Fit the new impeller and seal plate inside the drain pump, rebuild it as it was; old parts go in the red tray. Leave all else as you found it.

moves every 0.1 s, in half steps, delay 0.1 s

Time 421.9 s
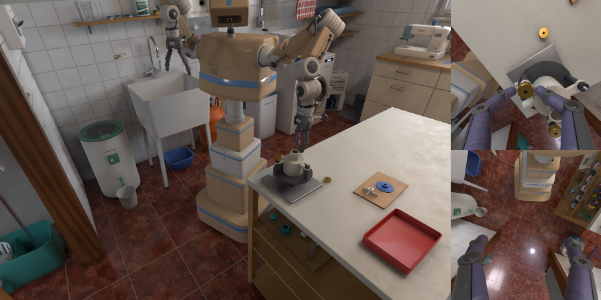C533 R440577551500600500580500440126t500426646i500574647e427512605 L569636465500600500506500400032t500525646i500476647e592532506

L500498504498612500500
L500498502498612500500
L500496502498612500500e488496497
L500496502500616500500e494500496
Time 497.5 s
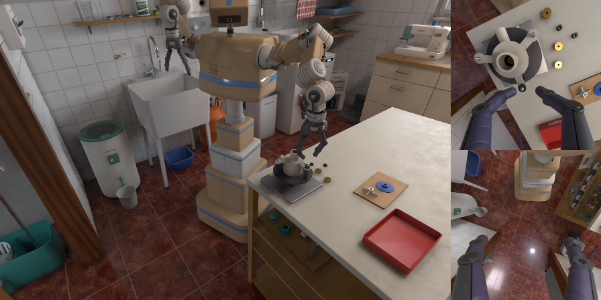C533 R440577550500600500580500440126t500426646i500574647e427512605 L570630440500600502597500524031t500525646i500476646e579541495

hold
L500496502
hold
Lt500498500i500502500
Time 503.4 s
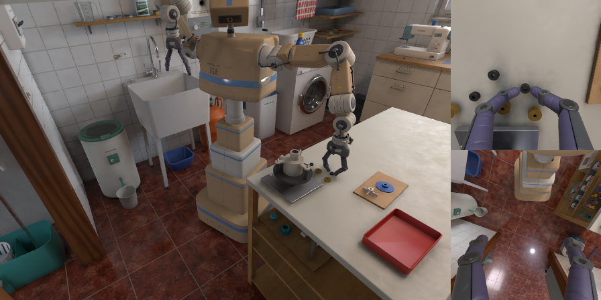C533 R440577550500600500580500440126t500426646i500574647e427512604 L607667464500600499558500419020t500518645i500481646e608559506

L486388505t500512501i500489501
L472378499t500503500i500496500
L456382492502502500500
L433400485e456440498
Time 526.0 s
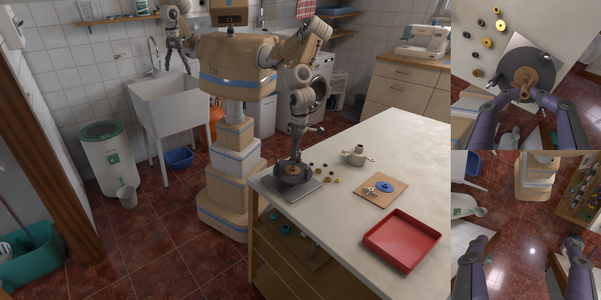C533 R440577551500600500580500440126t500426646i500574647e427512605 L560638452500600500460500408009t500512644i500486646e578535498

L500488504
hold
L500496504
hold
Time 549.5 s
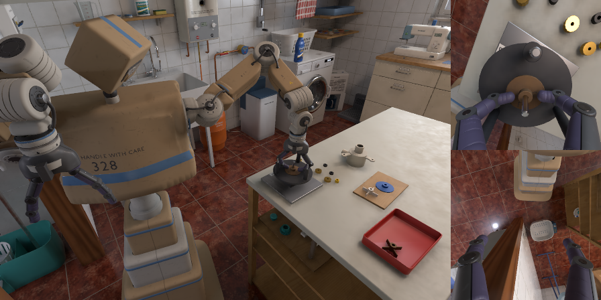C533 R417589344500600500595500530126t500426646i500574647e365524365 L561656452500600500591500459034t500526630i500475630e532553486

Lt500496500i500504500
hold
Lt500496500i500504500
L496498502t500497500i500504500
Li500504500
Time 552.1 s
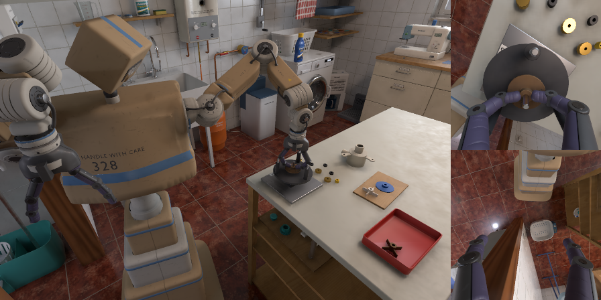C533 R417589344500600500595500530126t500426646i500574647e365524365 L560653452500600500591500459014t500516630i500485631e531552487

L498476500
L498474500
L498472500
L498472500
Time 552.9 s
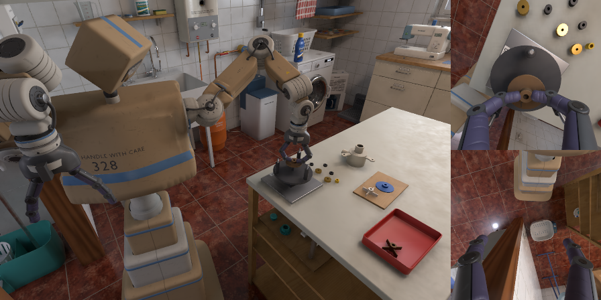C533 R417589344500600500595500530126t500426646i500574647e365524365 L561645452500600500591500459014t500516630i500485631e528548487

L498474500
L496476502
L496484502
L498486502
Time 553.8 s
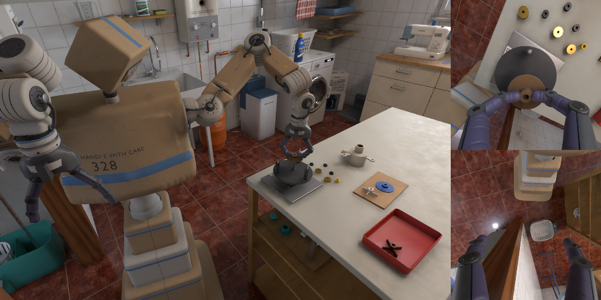C533 R417589344500600500595500530126t500426646i500574647e366524365 L560639451500600500591500459014t500516630i500485631e526545487

L498474502
L498454502
L496446500
L496450500
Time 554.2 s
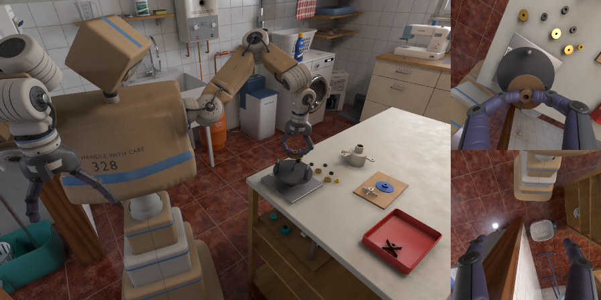C533 R417589344500600500595500530126t500426646i500574647e365524365 L561634452500600500591500459014t500516630i500485631e524542487

L496468500
hold
L498496502
hold
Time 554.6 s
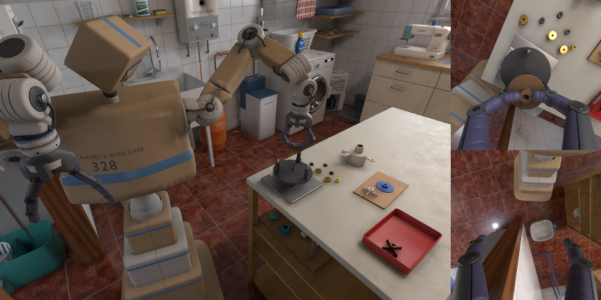C533 R417589344500600500595500530126t500426646i500574647e366524365 L560628451500600500591500459014t500516630i500485631e521539487

hold
B505508504
B513520509
B519529512
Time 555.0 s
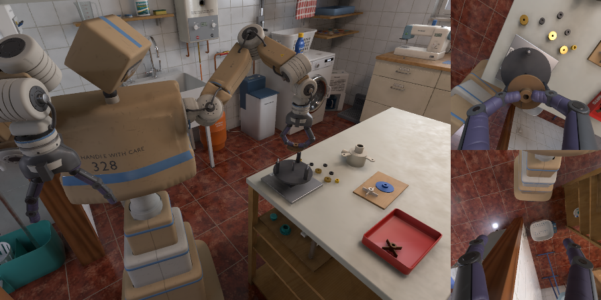C533 R417589344500600500595500531126t500426646i500574647e367524364 L561627452501600500591499459014t500516630i500485631e522539487

B519529512
B514521509
B508509503
B511507499
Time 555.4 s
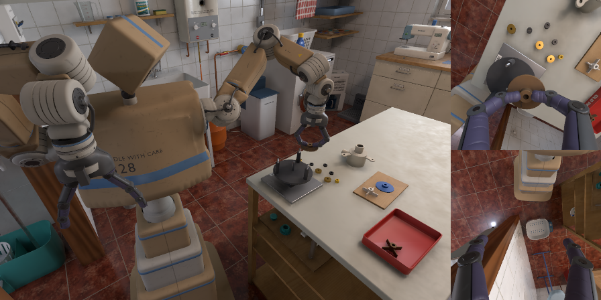C533 R434590340499600500594501534126t500426646i500574647e382524360 L574629453500600500593500462014t500516630i500485631e533539487

B521513498
B531520497
B537523497
B540525496
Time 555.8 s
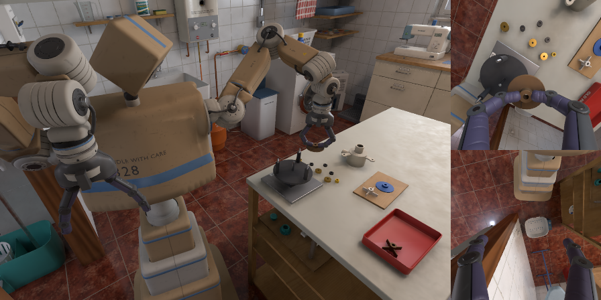C533 R437589337501600500594499533126t500426646i500574647e390524354 L578627449501600500593499462014t500516630i500485631e541539480

B538524496
B530519497
B520512498
hold
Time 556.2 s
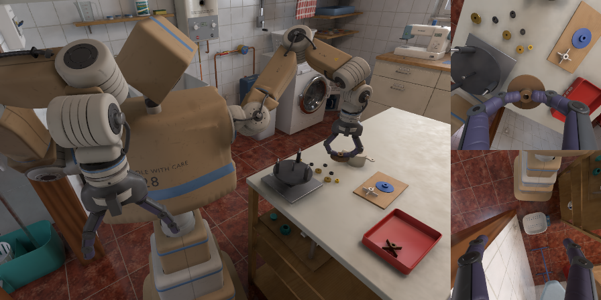C533 R455590322500600500595500532126t500426646i500574647e403524343 L597628433500600500592500461014t500516630i500485631e556539468

hold
Lt500475479i500537461
hold
hold
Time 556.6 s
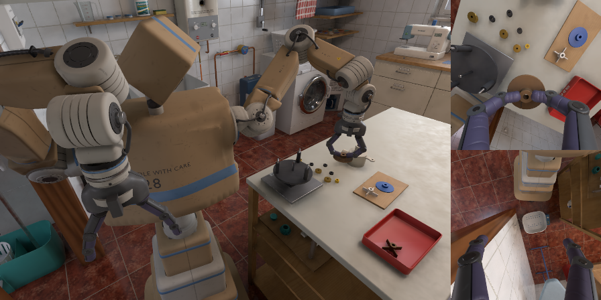C533 R455589322500600500595500532126t500426646i500574647e404524341 L597627432501600500592499461014t500516630i500485631e557539467

hold
hold
hold
hold
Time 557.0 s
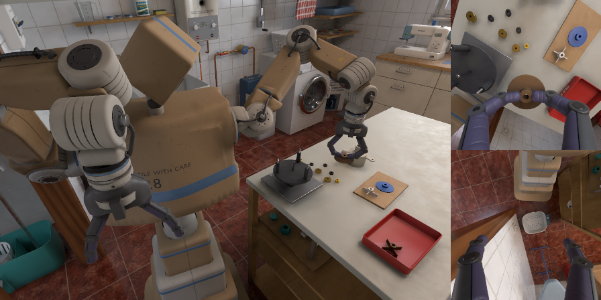C533 R456589321500600500595500532126t500426646i500574647e404524341 L598628432500600500592500461014t500516630i500485631e558539466

hold
L510506486
L521518470500502500500
L537532449500504500500
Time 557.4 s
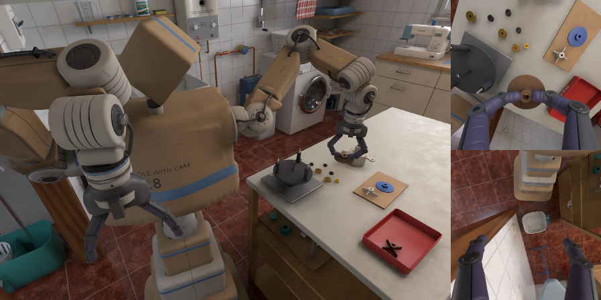C533 R456589322500600500595500532126t500426646i500574647e405524341 L598628431500600500592500461014t500516630i500485631e559540465

L551542433500506500500
L558548423500508500500
L558548419500508498500
L558550419498510498500
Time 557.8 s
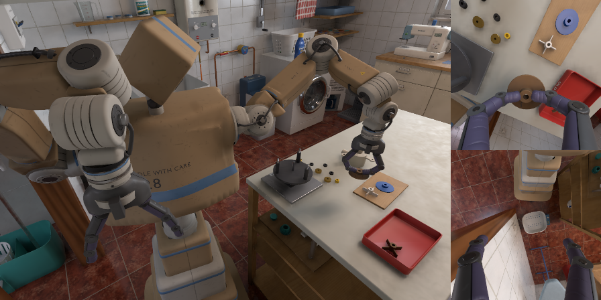C533 R456589321500600500595500532126t500426646i500574647e405524341 L609637417499600501590501457014t500516630i500485631e573546453

L558550419498510498500
L556548425498508498500
L554544431498506496500
L554542429498508496500
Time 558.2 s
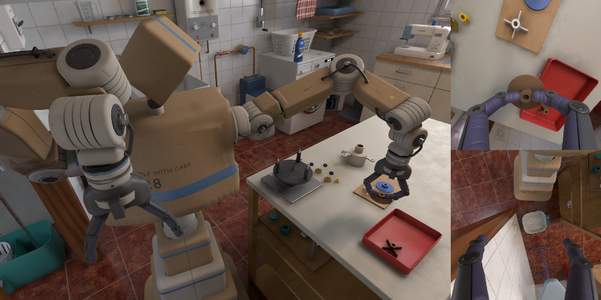C533 R456589321500600500595500532126t500426646i500574647e404524341 L622649400499600500587501451014t500516630i500485631e585557434

L554542425498508498500
L545538435498506498500
L529526453498504498500
L513512474
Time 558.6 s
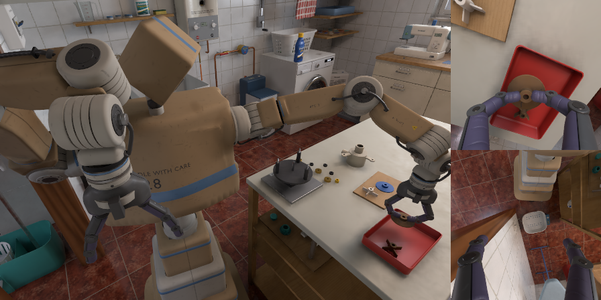C533 R456589321500600500595500532126t500426646i500574647e404524341 L633659385499600501585501448014t500516630i500485631e587565412

L502500490498502498500
L498496500
hold
hold
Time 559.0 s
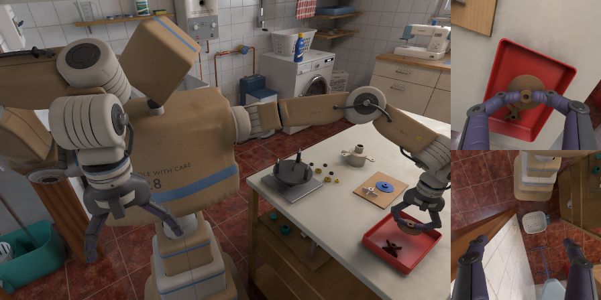C533 R456589322500600500595500532126t500426646i500574647e404524341 L636661382500600500585500447014t500516630i500485631e587568407

L498508500500502500500
L498526500500504500500
L498538500500504498500
L498540500
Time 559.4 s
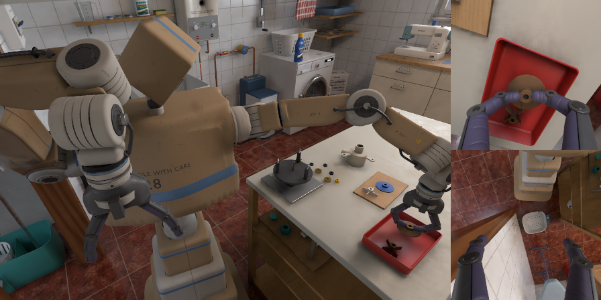C533 R456589321500600500595500532126t500426646i500574647e404524341 L636664382500600500584500445014t500516630i500485631e587570406

L498532500
L496520502e498516488
L496510502498502500500e498502492
Le498502492
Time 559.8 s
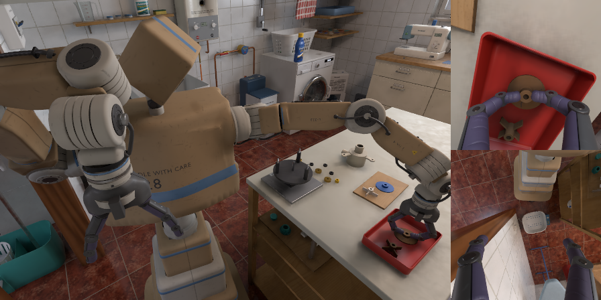C533 R456589321500600500595500532126t500426646i500574647e404524341 L636671381500600500583500445014t500516630i500485631e587574405

L496500502500500500500
hold
Lt500477483i500535466
Lt500488493i500520487
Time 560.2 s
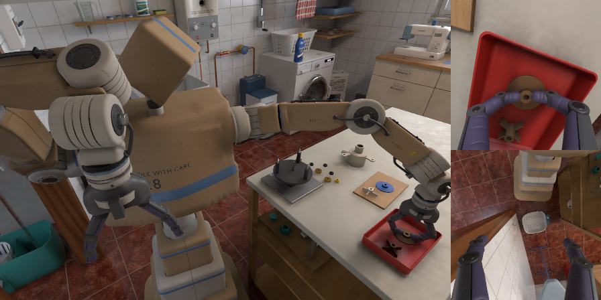C533 R456589322500600500595500532126t500426646i500574647e404524342 L636671381500600500583500444014t500516630i500485631e587573404

Lt500501500i500501500
Lt500503500i500498501
Lt500505500i500496501
L496486504t500510501i500489500
L496464504t500510501i500488500
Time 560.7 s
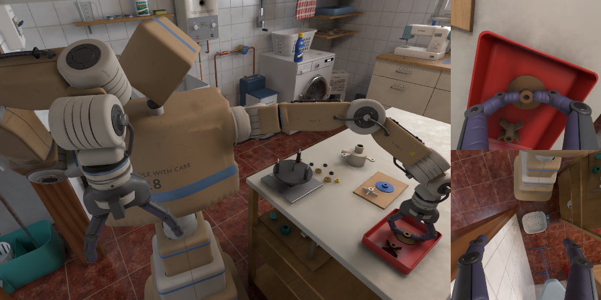C533 R456589322500600500595500532126t500426646i500574647e404524342 L636672381500600500583500444018t500519630i500484631e587573404

L496436502t500505500i500492500
L496414502t500500499i500498500
L494404502
L494400502
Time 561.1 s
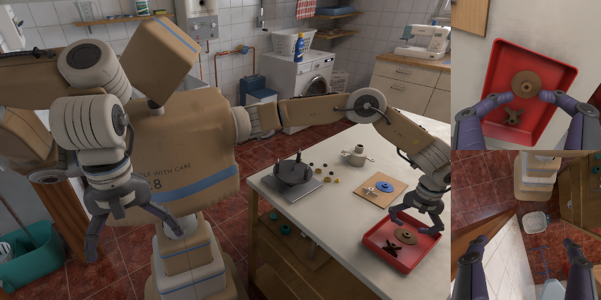C533 R456589322500600500595500532126t500426646i500574647e404524342 L636661382500600500583499444037t500527630i500474631e586565406

L496404502t500499500i500501500
L498404502
L496420502
L496436500
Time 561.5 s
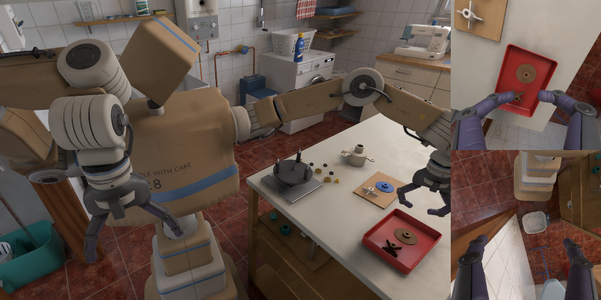C533 R456589322500600500595500532126t500426646i500574647e404524342 L636640382500600500583499444034t500526630i500475631e582554407

L496462502
L496484502
hold
hold
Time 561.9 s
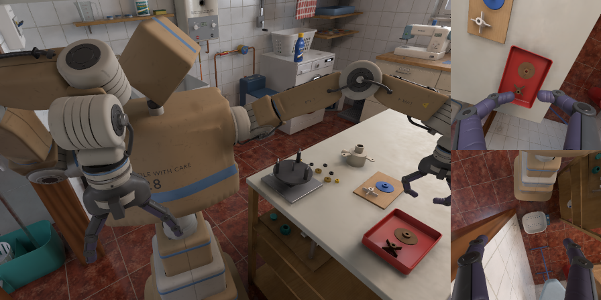C533 R456589322500600500595500532126t500426646i500574647e404524342 L636632382500600500583500444034t500525630i500475631e580550406

hold
E488500
E462500
E429500
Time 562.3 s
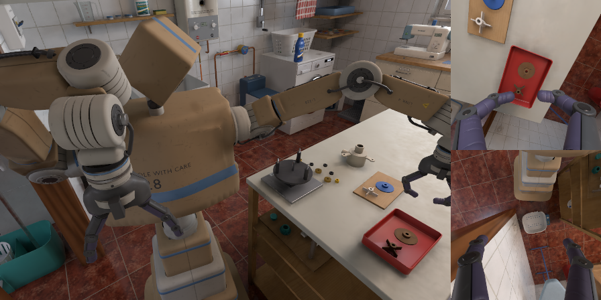C533 R456589322500600500595500532126t500426646i500574647e404524342 L636632382500600500583500444034t500525630i500475631e580550406

E402500
E391500
E400500
E428500
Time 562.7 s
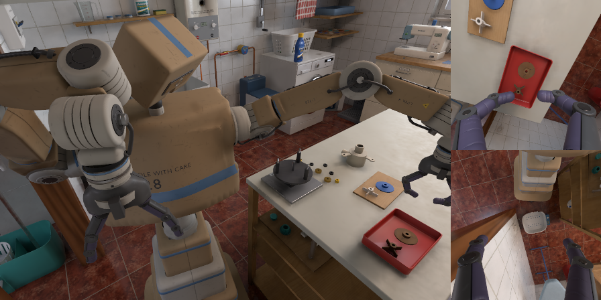C533 R456589321500600500595500532126t500426646i500574647e404524342 L636632382500600500583500444034t500525630i500475631e580550406

hold
hold
hold
hold
